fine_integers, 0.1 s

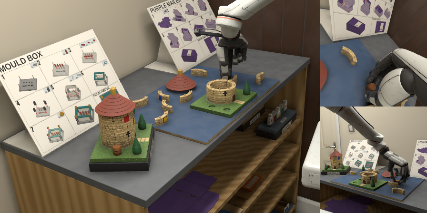R 556 -274 38, 0 1 -100, 26 -97 0, 18, tips 21 44 177, 34 82 178, 9 84 178, -14 57 94, -30 55 85. Base. Camera 31 1316 708, 41 -80 -43, -90 -43 -6
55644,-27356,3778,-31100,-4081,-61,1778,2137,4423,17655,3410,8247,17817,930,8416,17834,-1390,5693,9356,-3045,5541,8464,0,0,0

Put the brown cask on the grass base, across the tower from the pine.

55644,-27352,3740,-31103,-4082,-58,129,2237,5423,17455,3326,7723,17800,930,8316,17734,-1390,5793,9056,-2945,5541,8264,-4,-5,0
